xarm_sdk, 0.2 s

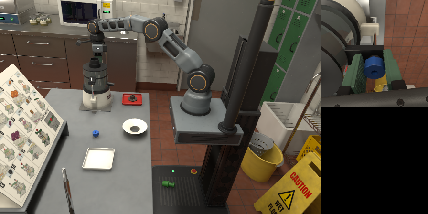R 586 -267 1033, 0 0 -100, 18 -98 0, 29. Base. Camera 356 991 1555, -10 -84 -54, -99 6 9
arm.set_servo_cartesian([586.5, -266.8, 1032.6, -179.8, 0.0, 10.1])
arm.set_gripper_position(263)
base.move(0.0, 0.0, 0.0)

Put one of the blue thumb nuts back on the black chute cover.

arm.set_servo_cartesian([586.6, -268.1, 1031.6, -179.8, 0.7, -13.5])
arm.set_gripper_position(398)
